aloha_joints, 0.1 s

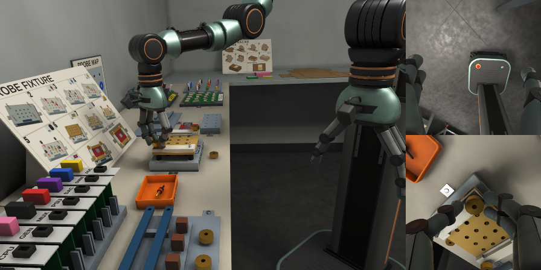R joints 42 3 44 2 -86 81, 623 -267 83, 0 0 -100, 12 -99 0, 26, tips 0 -22 146, 12 21 147, -12 22 147. L joints 13 -10 94 -10 -106 89, 484 183 114, 0 0 -100, 0 -100 0, 126, tips 0 75 145, 12 -74 147, -12 -74 147. Torso joints 880. Base. Camera 941 364 348, -56 -75 -35, -79 61 -5
[0.226, -0.166, 1.634, -0.169, -1.858, 1.560, 1.00, 0.000, 0.075, 0.145, 0.012, -0.074, 0.147, -0.012, -0.074, 0.147, 0.736, 0.049, 0.760, 0.033, -1.494, 1.418, 0.21, 0.000, -0.022, 0.146, 0.012, 0.021, 0.147, -0.012, 0.022, 0.147, 0.880, 0.000, 0.000, 0.000]

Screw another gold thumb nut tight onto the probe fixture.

[0.226, -0.166, 1.634, -0.169, -1.858, 1.560, 1.00, 0.000, 0.075, 0.145, 0.012, -0.074, 0.147, -0.012, -0.074, 0.147, 0.728, 0.050, 0.773, 0.035, -1.498, 0.911, 0.21, 0.000, -0.022, 0.146, 0.012, 0.021, 0.147, -0.012, 0.022, 0.147, 0.880, 0.000, 0.000, 0.000]
